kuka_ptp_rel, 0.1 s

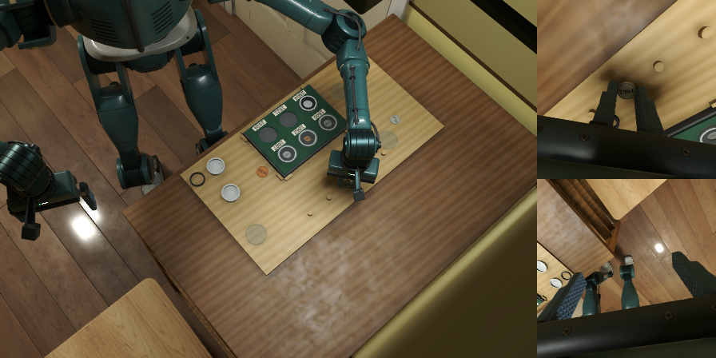R joints 106 40 -87 84 -79 104 -135, 510 -219 1095, 0 0 -100, 0 -100 0, 110. L joints 53 52 -50 77 66 -94 -12, 514 401 850, 0 1 -100, -46 -89 -1, 23. Torso joints 383. Base. Camera 981 52 2141, -38 12 -92, 27 96 1

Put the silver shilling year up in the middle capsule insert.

R: PTP_REL {A1 -0.02, A2 0.02, A3 0.00, A4 -0.03, A5 -0.01, A6 -0.01, A7 -0.05}
L: PTP_REL {A1 -2.47, A2 3.45, A3 1.46, A4 6.02, A5 1.56, A6 -0.39, A7 5.28}
L: GRIP(19.9)
